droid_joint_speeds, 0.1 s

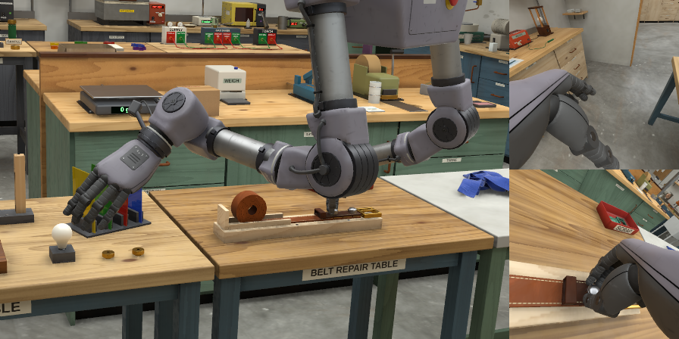R joints -17 9 85 -30 -53 78, 323 -412 56, 0 1 -100, 52 -85 0, 15, tips 15 32 124, 22 60 126, 5 65 125, -12 43 55, -28 40 50. L joints -23 6 119 -38 -80 115, 328 412 247, 48 9 -87, 17 -98 0, 96, tips 15 12 123, 26 -105 124, 5 -106 125, -16 -106 122, -40 -102 103. Torso joints 723. Base. Camera -664 1326 682, 56 -79 -26, -80 -59 6

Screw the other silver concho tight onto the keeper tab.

[0.60, -0.18, -0.49, 0.02, -1.31, 1.51, 1.00, 0.000, 0.000, 0.000, 0.000, 0.000, 0.000, 0.000, 0.000, 0.000, 0.000, 0.000, 0.000, 0.000, 0.000, 0.000, 0.00, 0.01, 0.00, 0.00, 0.00, 0.00, 0.00, 0.000, 0.000, 0.000, 0.000, 0.000, 0.000, 0.000, 0.000, 0.000, 0.000, 0.000, 0.000, 0.000, 0.000, 0.000, 0.000, 0.000, 0.000, 0.00]
